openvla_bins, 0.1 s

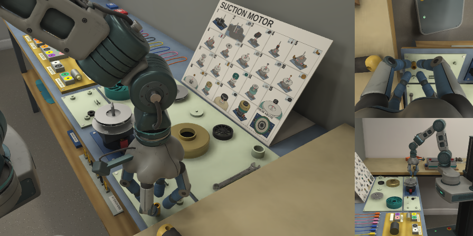R -42 160 625, -1 81 58, 20 -57 80, 26, tips 0 -22 157, 22 0 158, 0 22 157, -22 0 158. Base. Camera 1349, 1 -81 -58

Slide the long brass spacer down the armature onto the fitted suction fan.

129 130 129 128 128 128 42 128 128 128 128 128 128 128 128 128 128 128 128 128 128 128
